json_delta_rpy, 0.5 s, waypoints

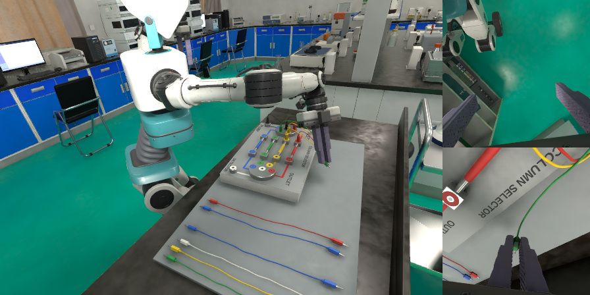R 453 -500 82, -9 -46 -89, 98 -22 1, 11. L 260 320 306, 0 0 -100, 0 100 0, 128. Base. Camera -91 -968 558, 31 79 -52, 91 -41 -8

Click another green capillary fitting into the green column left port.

{"right": {"position": {"x": -6.6, "y": 52.2, "z": 85.0}, "rotation": {"roll": 0.0, "pitch": 0.3, "yaw": -38.5}, "grip": 0.00}, "left": {"position": {"x": 0.2, "y": 0.1, "z": -0.2}}}
